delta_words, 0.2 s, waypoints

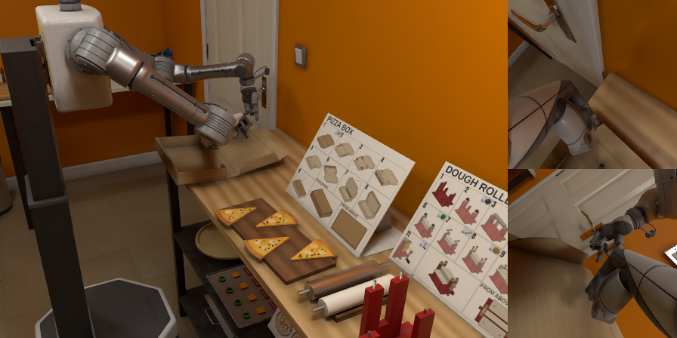R -30 762 1856, 52 81 27, 29 -46 84, 0, tips 22 48 87, 19 51 134, 7 47 80, -11 43 71. L 11 722 1961, 16 81 -57, 2 -58 -82, 0, tips 22 -47 87, 19 -50 134, 7 -47 80, -11 -43 71. Base. Camera 810, 0 44 90, 100 0 0

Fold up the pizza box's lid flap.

R right 1 down 1 away 1 tipaway 0t500501500i500501501m500500501r500500500 L left 11 down 38 away 15 tipnear 2 ccw 1t500499500i499499501m500500500r500500500 B500500500
